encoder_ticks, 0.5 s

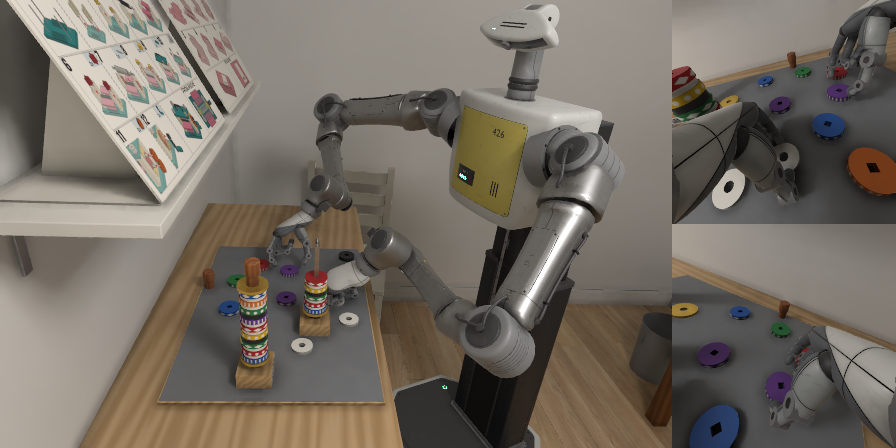R joints 49 72 -94 127 5 -54 129, 531 -245 903, 7 33 -94, 95 -31 -4, 40, tips 13 12 129, 16 90 131, 7 47 80, -11 44 71. L joints 42 27 -83 119 6 -75 102, 463 -80 874, -8 -33 -94, -99 13 4, 27, tips 15 -20 122, 17 -78 124, 7 -47 80, -11 -43 71. Torso joints 811. Base. Camera 882 816 1569, -38 -82 -44, -92 40 5
2610,2871,978,3497,2102,1432,3511,40,13,12,129,16,90,131,7,47,80,-11,44,71,2522,2356,1103,3397,2121,1190,3206,27,15,-20,122,17,-78,124,7,-47,80,-11,-43,71,811,0,0,2048

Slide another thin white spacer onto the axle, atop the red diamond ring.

2610,2871,978,3497,2102,1432,3511,40,12,12,129,16,90,131,7,47,80,-11,44,70,2524,2356,1105,3401,2123,1186,3206,10,15,-25,121,18,-73,122,7,-47,76,-11,-43,67,811,0,0,2048
